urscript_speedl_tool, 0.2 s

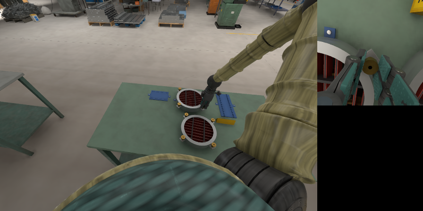R 357 699 607, 0 100 -1, -26 -1 -97, 25. Base. Camera 778, 0 76 65, 100 0 0

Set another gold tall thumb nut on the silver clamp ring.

speedl(in_tool([-0.001, -0.001, 0.011, 0.00, 0.00, 0.00]), a=5)
rq_move(254)
set_base([0.000, 0.000, 0.00])
